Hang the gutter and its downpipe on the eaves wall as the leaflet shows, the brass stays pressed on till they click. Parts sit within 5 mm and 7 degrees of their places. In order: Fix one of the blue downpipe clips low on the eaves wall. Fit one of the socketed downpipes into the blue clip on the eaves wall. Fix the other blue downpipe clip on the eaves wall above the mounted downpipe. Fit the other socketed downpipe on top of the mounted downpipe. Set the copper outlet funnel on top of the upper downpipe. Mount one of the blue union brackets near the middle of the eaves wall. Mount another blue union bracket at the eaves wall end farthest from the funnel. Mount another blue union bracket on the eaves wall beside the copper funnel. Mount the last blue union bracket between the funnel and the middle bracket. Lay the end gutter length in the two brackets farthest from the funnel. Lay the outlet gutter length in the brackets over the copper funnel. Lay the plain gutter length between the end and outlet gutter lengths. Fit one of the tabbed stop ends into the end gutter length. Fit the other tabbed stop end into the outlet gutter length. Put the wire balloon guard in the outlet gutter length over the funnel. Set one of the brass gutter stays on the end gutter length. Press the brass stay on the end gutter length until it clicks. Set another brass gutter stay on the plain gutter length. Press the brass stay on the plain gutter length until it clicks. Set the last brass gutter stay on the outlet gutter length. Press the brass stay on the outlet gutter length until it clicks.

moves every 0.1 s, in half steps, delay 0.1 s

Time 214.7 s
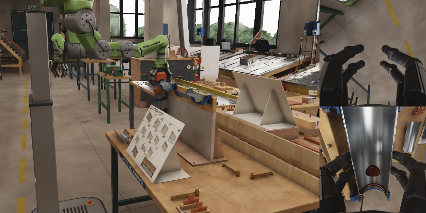C513 R501575740500600500407500462076t518452646i518544647m482544647r482454647e448522683 L317576812500600500402500522033t519524646i518475647m482476647r482524647e353536748

R493446496499500502500t500494500i500510500
R486450494499500504500
R467472487497502505500
R446494480495504506500
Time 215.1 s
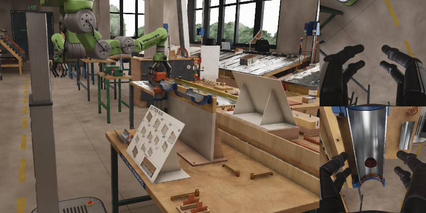C513 R499564739499600500407499463094t518445647i518555647m482555647r482445647e448516684 L317576812500600500402500522033t519524646i518475647m482476647r482524647e353536748

R422500475496510499500
R406498471493514492500
R408508471496512493500
R419522472498508499500
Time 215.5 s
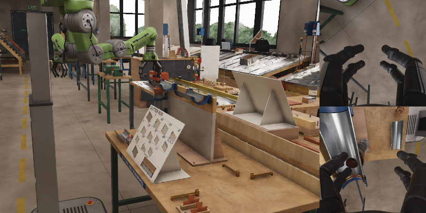C513 R482564735501600497405500470094t518445647i518555647m482555647r482445647e437521678 L317576812500600500402500522033t519524646i518475647m482476647r482524647e353536748

R432548474498504501500
R441570478e458548462
R450586479501498502500
R456592479501496502500
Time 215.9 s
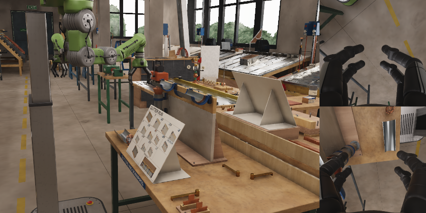C513 R467576730502600497404501472094t518445647i518555647m482555647r482445647e426530670 L317576812500600500402500522033t519524646i518475647m482476647r482524647e353537748

R461596480501496502500
R461596482502494501500
R461596482502494499500
R463596482502494499500
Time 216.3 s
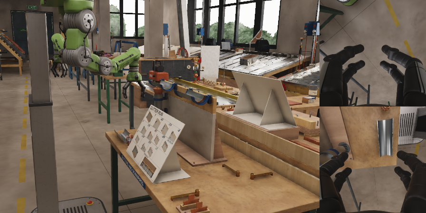C513 R459598727501600497405500468094t518445647i518555647m482555647r482445647e420543663 L317576812500600500402500522033t519524646i518475647m482476647r482524647e353537748

R466596483502494501500
R466596483502494501500
R464594484502494501500
R463596482502494501500
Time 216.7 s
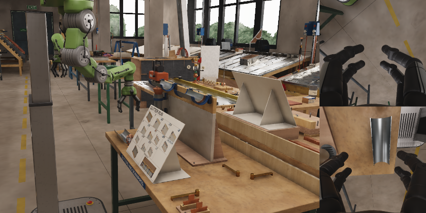C513 R451619724500600498407500464094t518445647i518555647m482555647r482445647e415553657 L317576812500600500402500522033t519524646i518475647m482476647r482524647e353537748

R468594482504496499500
R471588486504496499500
R480570489
R494550493
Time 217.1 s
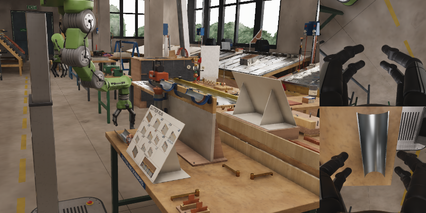C513 R444639721500600499408500461094t518445647i518555647m482555647r482445647e412560653 L317576812500600500402500522033t519524646i518475647m482476647r482524647e353537748

R499526498
hold
hold
hold
hold
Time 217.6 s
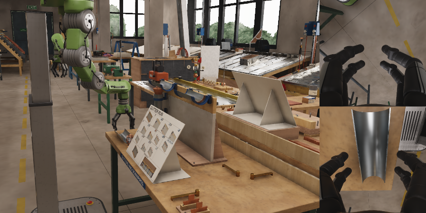C513 R444644721500600500408500461094t518445647i518555647m482555647r482445647e411561653 L317576812500600500402500522033t519524646i518475647m482476647r482524647e353537748

hold
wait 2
R502524499500498500500
R502548499
R501552498
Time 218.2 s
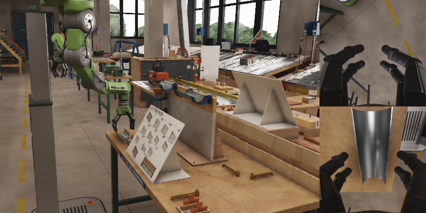C513 R444648721501600499408500460094t518445647i518555647m482555647r482445647e412561654 L317576812500600500402500522033t519524646i518475647m482476647r482524647e353537748

R501540498
R499522498
hold
R499500496
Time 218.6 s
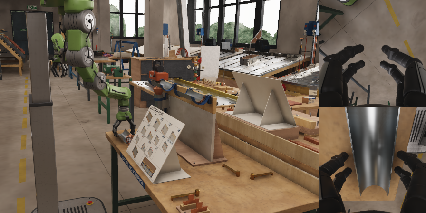C513 R444655721500600500408500460094t518445647i518555647m482555647r482445647e413562657 L317576812500600500402500522033t519524646i518475647m482476647r482524647e353537748

hold
hold
hold
Rt500509500i500495500m500495500r500505500
Rt500514500i500489500m500490500r500511500
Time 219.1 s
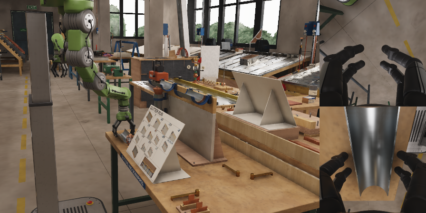C513 R444655721501600500408500460094t518445647i518555647m482555647r482445647e413563657 L317576812500600500402500522033t519524646i518475647m482476647r482524647e353537748

Ri500488500m500489500r500512500
Ri500490500m500490500r500510500
Ri500495500m500495500r500505500
Rt500498500i500490499m500491499r500510499
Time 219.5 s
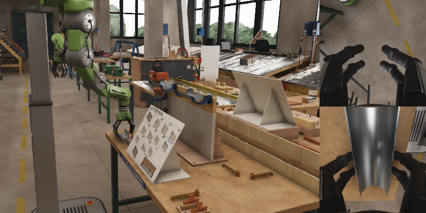C513 R444655721501600500408500460071t518457647i518544647m482544647r482457647e413563657 L317576812500600500402500522033t519524646i518475647m482476647r482524647e353537748

Rt500516498i500466493m500467493r500533493
Rt500534492i500447481m500448481r500553480
R500490500t500536490i500449480m500449480r500555478
R499472498t500528494i500457486m500457486r500548484
R499462498t500520497i500465491m500466492r500538490
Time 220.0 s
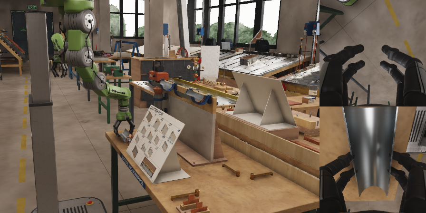C513 R444655721500600500408500460066t518458646i518540646m482540646r482459646e413563656 L317576812500600500402500522033t519524646i518475647m482476647r482524647e353537748

R499460498t500512499i500475496m500476496r500528495
R499468498t500508500i500482498m500483498r500522497
R499484498501500502500t500505500i500485498m500486498r500518498
Rt500506500i500486498m500486498
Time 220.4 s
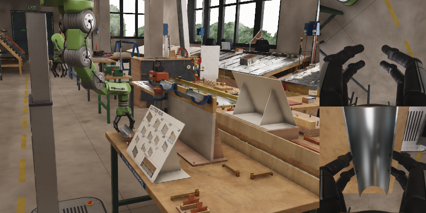C513 R444647721501600500408501460068t518457647i518541647m482541647r482458647e412562654 L317576812500600500402500522033t519524646i518475647m482476647r482524647e353537748

Rt500511499i500480497m500480497r500524496
Rt500515498i500475495m500475495r500529494
Rt500516498i500473495m500473495r500530494
R499494498t500514498i500475495m500475495r500528494
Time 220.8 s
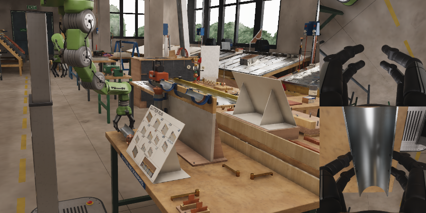C513 R444647721500600500408500460068t518457647i518541647m482541647r482458647e412562654 L317576812500600500402500522033t519524646i518475647m482476647r482524647e353537748

R505474496t500511499i500477496m500478496r500526495
R511452495502502499500t500509499i500480496m500480497r500523496
R522428489502506499500t500508500i500482497m500482498r500521497
R531412485499506498500m500483497
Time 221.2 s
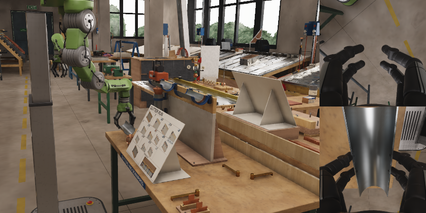C513 R446640720500600501408500461068t518457646i518541647m482541647r482458646e412561653 L317576812500600500402500522033t519524646i518475647m482476647r482524647e353537748

R535406485499508498500m500483498r500521497
R537404485500508500500t500512499i500479497m500479497r500524496
R539402484500508500500t500513498i500477496m500477496r500527495
R539402484500508500500i500476496
